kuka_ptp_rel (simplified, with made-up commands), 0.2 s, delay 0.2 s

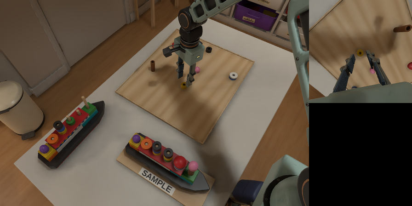R joints 44 53 16 89 -19 41 -92, 492 -297 68, 0 0 -100, 96 -29 -1, 44. Torso joints 386. Base. Camera 218 230 767, 35 -42 -83, -79 -61 -2

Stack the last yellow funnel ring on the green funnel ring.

PTP_REL {A1 -0.14, A2 1.18, A3 -0.36, A4 -0.10, A5 -0.33, A6 -1.08, A7 0.15}
